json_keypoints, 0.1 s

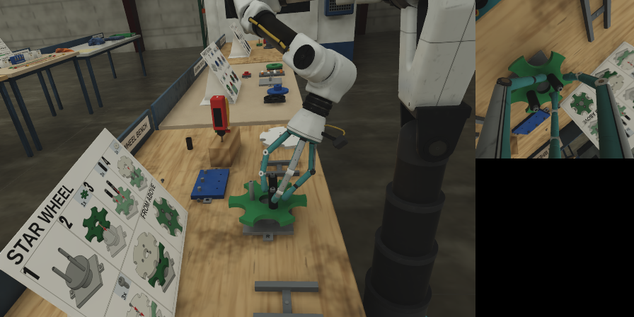R 319 58 96, 42 27 -87, 76 43 50, 41, tips 0 -27 199, 24 13 199, -23 13 199. Base. Camera 265 684 515, 19 -87 -45, -98 -17 -9
{"arm": {"points": [268.9, 26.2, 200.3, 296.3, 45.2, 81.1, 342.4, 71.2, 111.4], "thumb": [0.0, -27.1, 199.4], "index": [23.7, 12.8, 199.1], "middle": [-23.1, 13.5, 198.9]}, "base": [0.0, 0.0, 0.000]}

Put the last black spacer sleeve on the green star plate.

{"arm": {"points": [267.8, 25.3, 217.5, 295.2, 44.2, 98.2, 341.5, 70.0, 128.6], "thumb": [0.0, -26.5, 198.8], "index": [23.6, 13.3, 199.1], "middle": [-23.2, 13.6, 198.9]}}
